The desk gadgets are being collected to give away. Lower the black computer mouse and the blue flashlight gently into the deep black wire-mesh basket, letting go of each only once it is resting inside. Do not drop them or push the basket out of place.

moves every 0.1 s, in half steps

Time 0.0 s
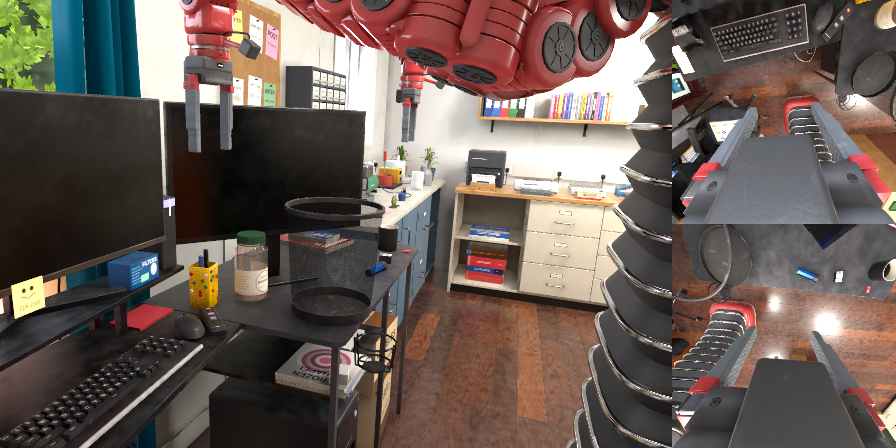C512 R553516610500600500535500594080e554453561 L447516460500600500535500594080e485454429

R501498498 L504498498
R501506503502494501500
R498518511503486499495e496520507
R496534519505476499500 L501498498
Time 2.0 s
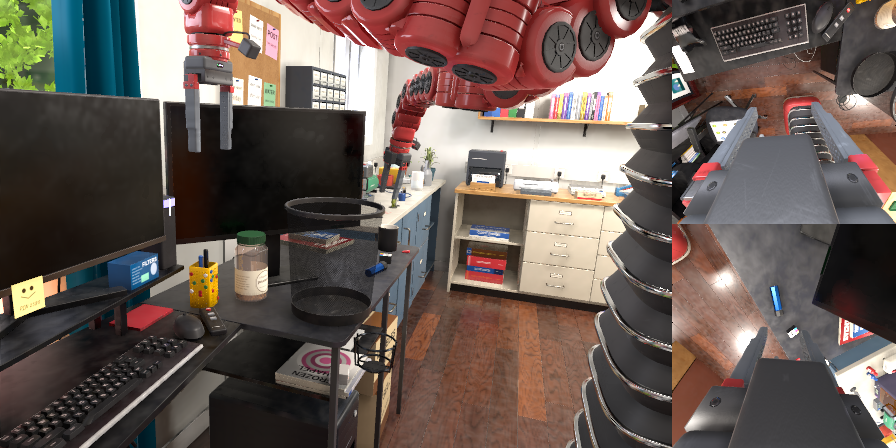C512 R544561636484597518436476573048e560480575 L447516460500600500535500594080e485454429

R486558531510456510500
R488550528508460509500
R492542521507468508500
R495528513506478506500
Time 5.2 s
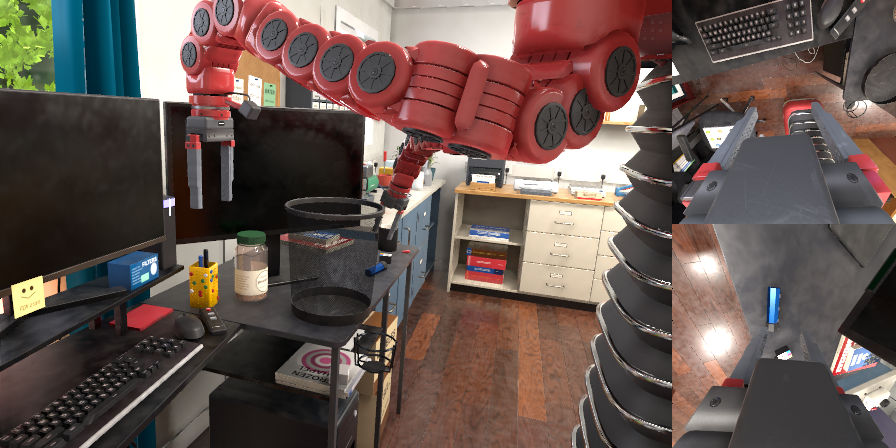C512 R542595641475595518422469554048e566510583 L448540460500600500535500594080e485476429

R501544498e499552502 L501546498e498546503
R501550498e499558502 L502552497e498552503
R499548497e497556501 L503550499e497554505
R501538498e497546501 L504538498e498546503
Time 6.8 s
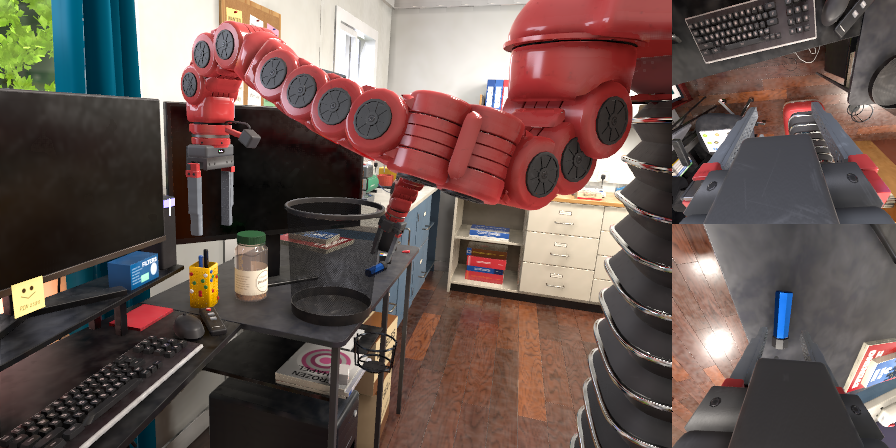C512 R541615642475595517422470555048e567529584 L447551460500600500535500594080e485489429

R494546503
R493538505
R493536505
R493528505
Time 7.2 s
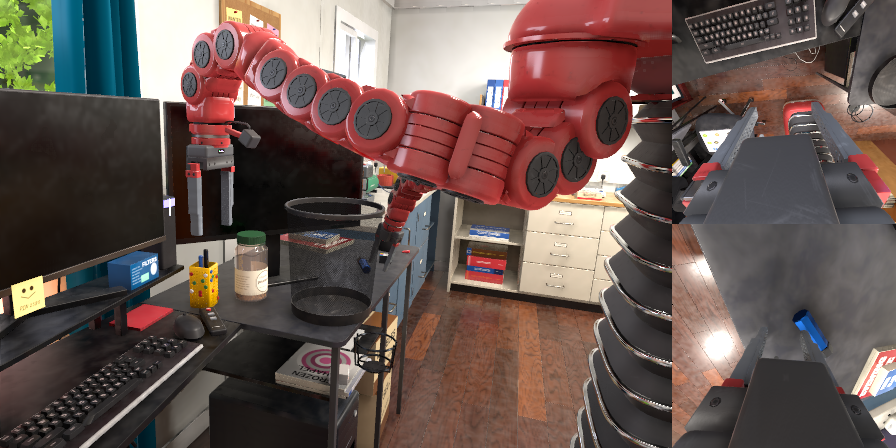C512 R540623643475595517422470556048e569537586 L447551460500600500535500594080e485489429

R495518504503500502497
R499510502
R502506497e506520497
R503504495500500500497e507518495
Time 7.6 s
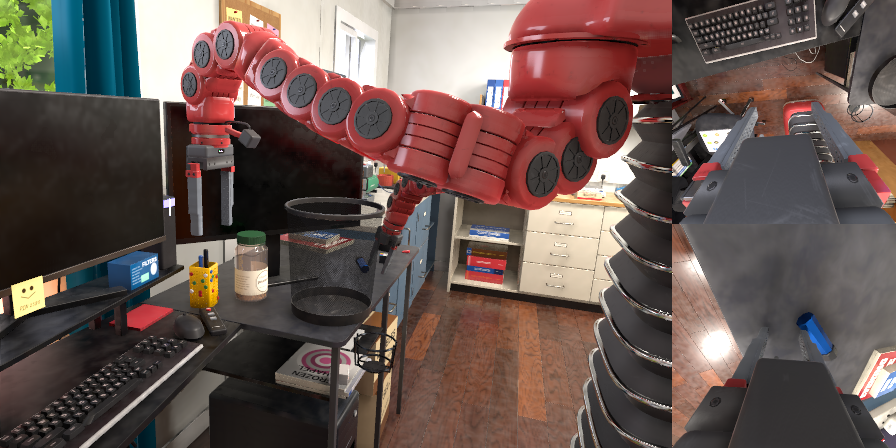C512 R539625643475595518423469555042e571540587 L447551460500600500535500594080e485489429

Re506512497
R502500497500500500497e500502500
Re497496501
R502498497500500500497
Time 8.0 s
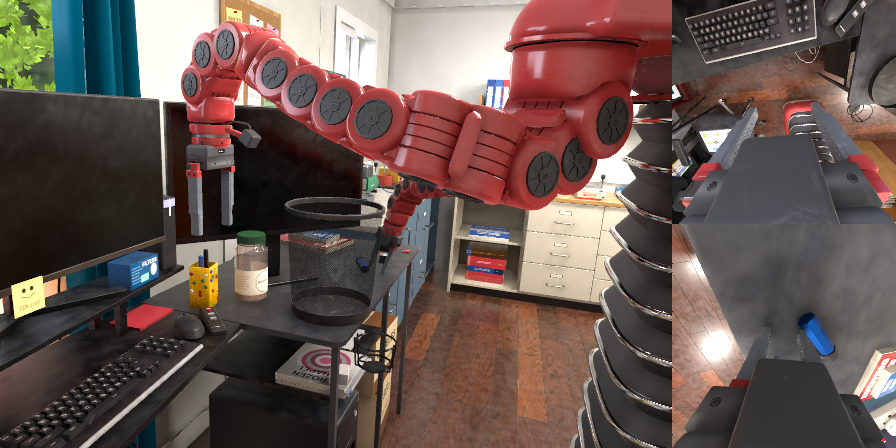C512 R539625643474595518423469555036e572543586 L448551460500600500535500594080e485489429

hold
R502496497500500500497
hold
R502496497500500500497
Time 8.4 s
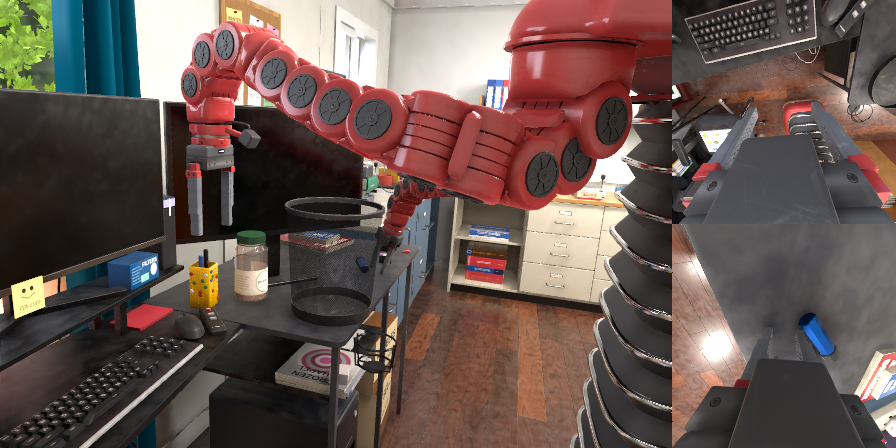C512 R539626643475595517423469555030e572542586 L447551460500600500535500594080e485489429

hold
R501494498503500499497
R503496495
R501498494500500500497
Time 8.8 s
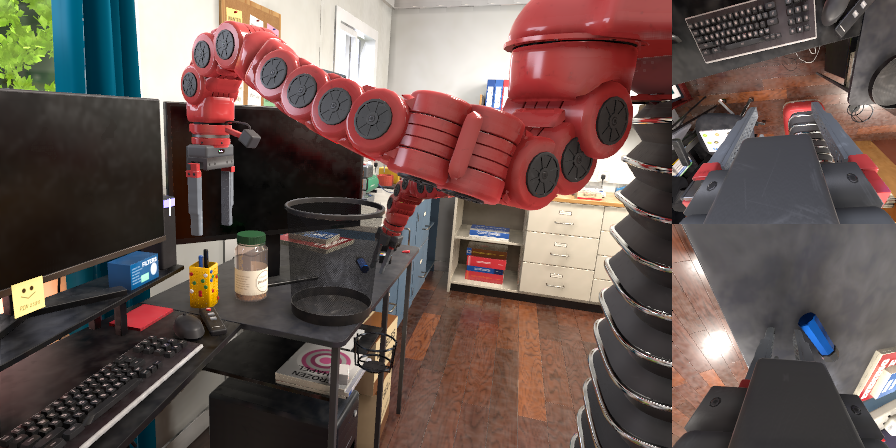C512 R539626643475595518422469555024e571543586 L447551460500600500535500594080e485489429

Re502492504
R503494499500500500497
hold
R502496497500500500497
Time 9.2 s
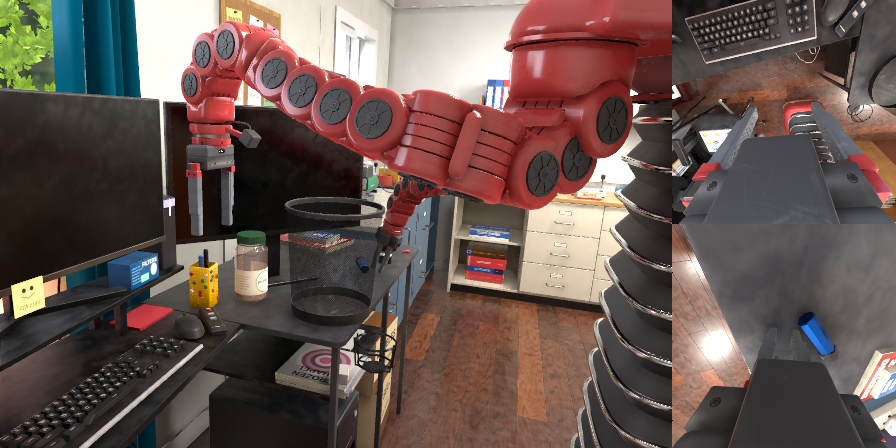C512 R539625643475595518422469555018e572541587 L448551460500600500535500594080e485489429

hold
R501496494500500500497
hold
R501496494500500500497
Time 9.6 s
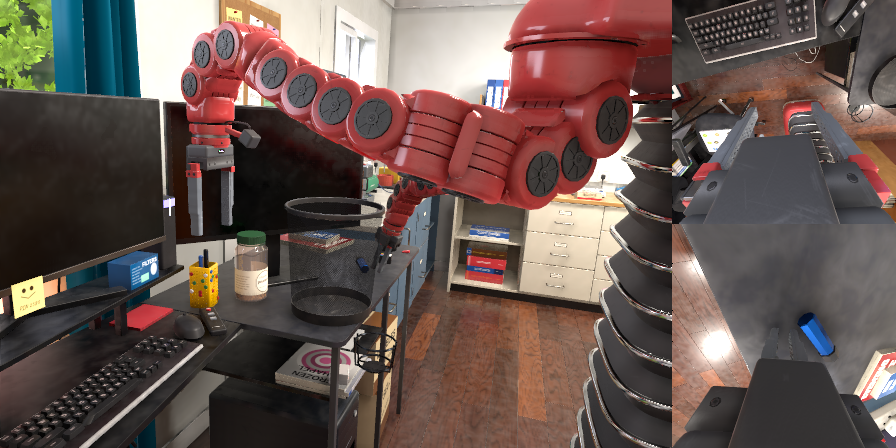C512 R539625643475595518422469555012e571541587 L447551460500600500535500594080e485489429

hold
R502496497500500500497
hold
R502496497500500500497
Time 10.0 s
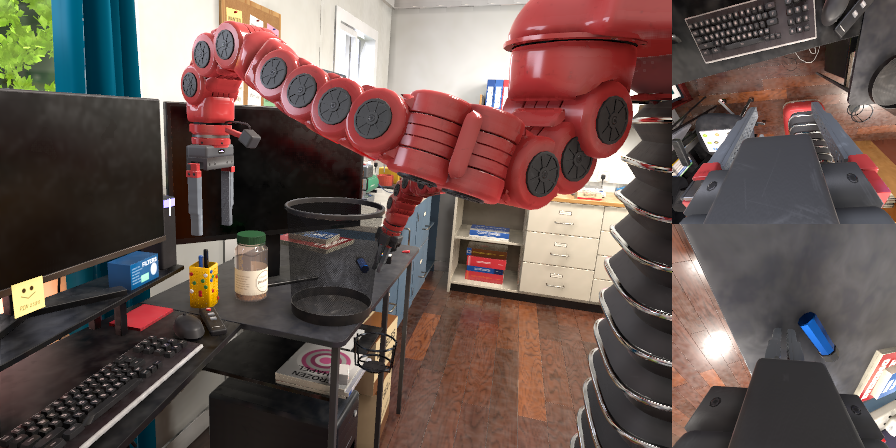C512 R539625643475595518422469555001e572540587 L447551460500600500535500594080e485489429

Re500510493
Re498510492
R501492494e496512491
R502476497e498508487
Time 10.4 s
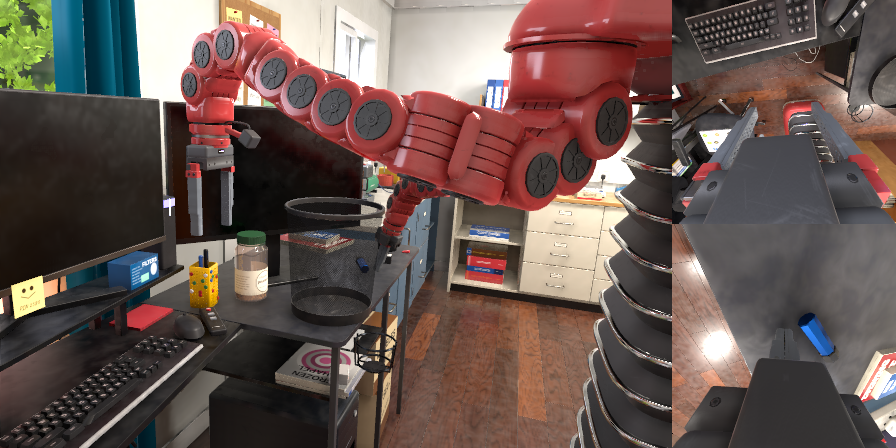C512 R539625643475595517422470555000e572542587 L447551460500600500535500594080e485489429

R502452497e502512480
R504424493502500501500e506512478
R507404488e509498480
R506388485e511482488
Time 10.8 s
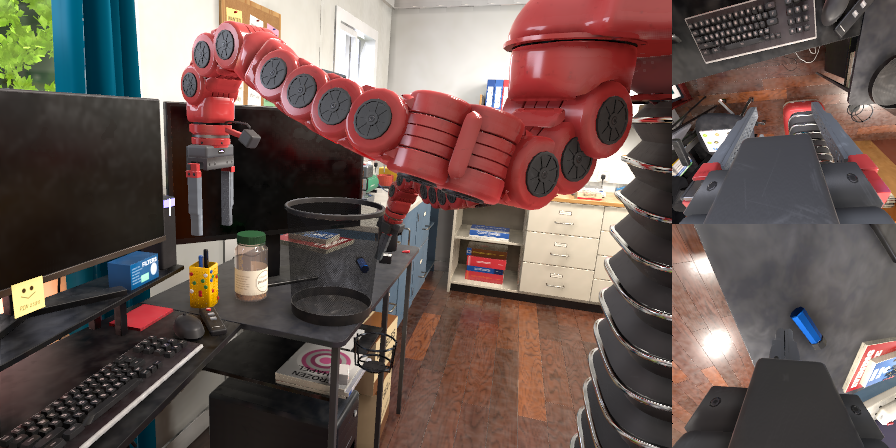C512 R540613642475595519423469555000e573546583 L447551460500600500535500594080e485489429

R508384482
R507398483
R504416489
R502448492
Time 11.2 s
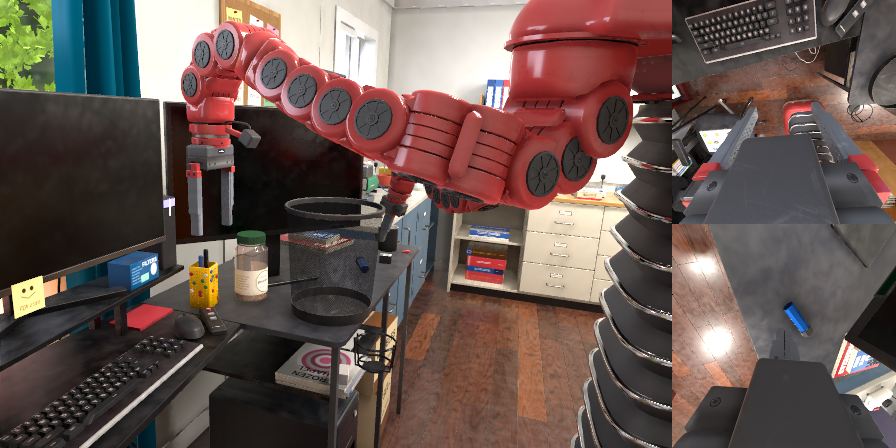C512 R541597640475595519423468555000e576542581 L448551460500600500535500594080e485489429

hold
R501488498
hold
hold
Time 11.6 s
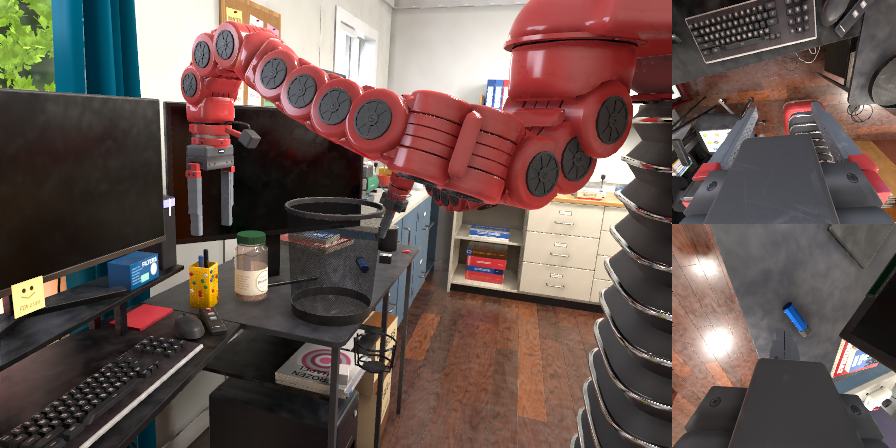C512 R541595640475595518423469555000e576540582 L447551460500600500535500594080e485489429

hold
hold
R497504501507494500540
R494512506515488497540
R491522508524482495540
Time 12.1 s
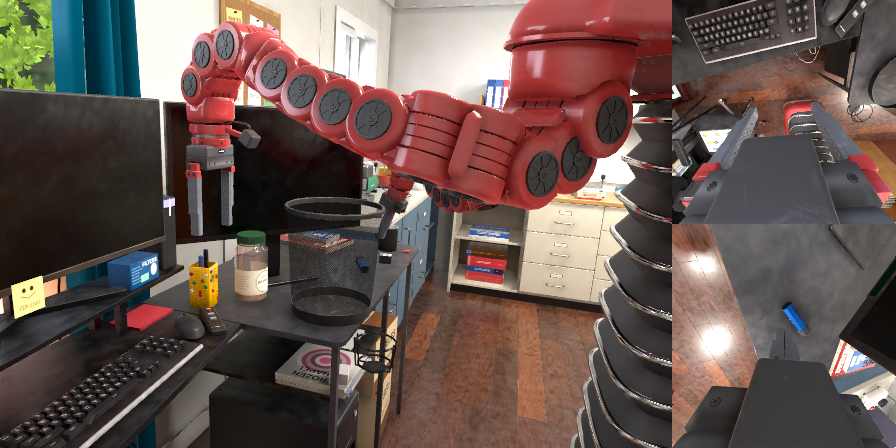C512 R540596640475595520421468552004e576541581 L447551460500600500535500594080e485489429

R487526511529478494540
R485530510530476492532
R485530510532476493500
R486530513532476493500
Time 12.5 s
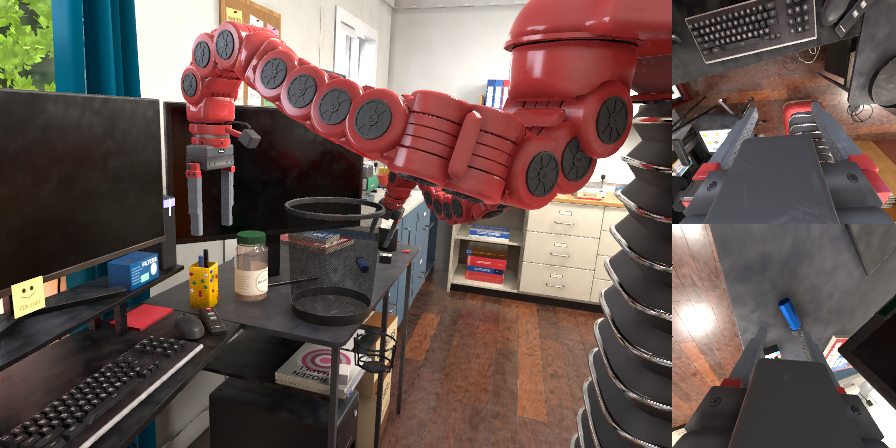C512 R538601642475591532414464536050e575549576 L447551460500600500535500594080e485489429

R487532511534476494500
R485528514534474494500
R484528512534474494500
R484530512534476494500
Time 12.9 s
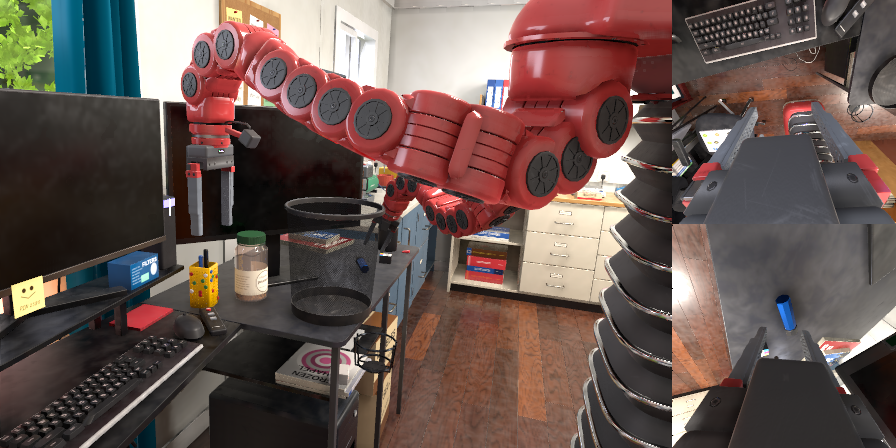C512 R535607645473585545408463516050e576558571 L447551460500600500535500594080e485489429

R484530512534476494500
R483532518531478495500
R484538520524482495500
R480540530515488497500
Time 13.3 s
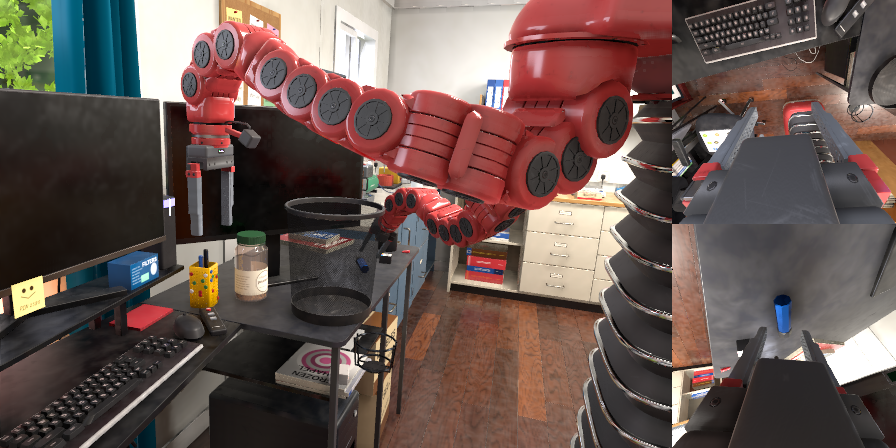C512 R532613647470578554406465498050e576565566 L447551460500600500535500594080e485489429

R479540536
R480540535504498500500
R484536528
R487524522
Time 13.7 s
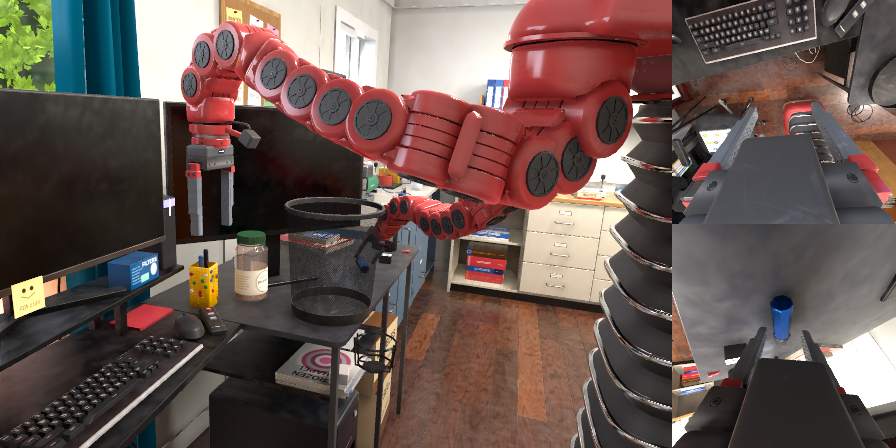C512 R529620654468576556406466493050e571564570 L447551460500600500535500594080e485489429

R494520515502502501497
R499514509
R500506507502500501497
R503506502500500500497
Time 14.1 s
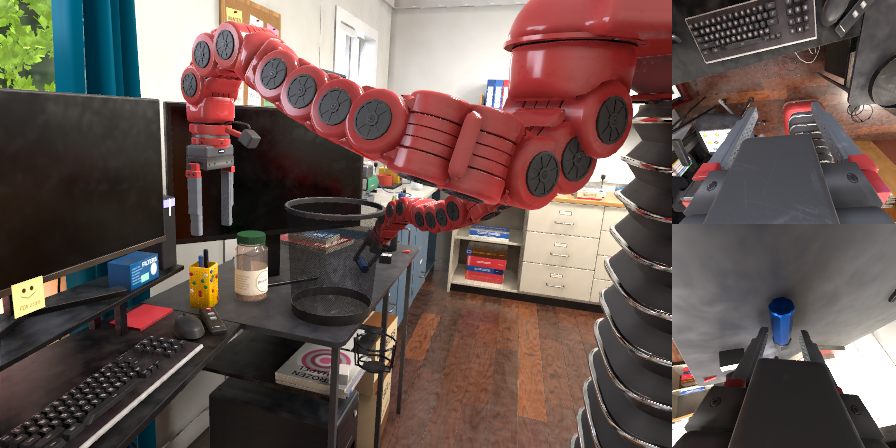C512 R527623656468576557406465494046e569562572 L447551460500600500535500594080e485489429

R504502498500500500497
R501498498500500500497
R501498498500500500497
R501498498500500500497
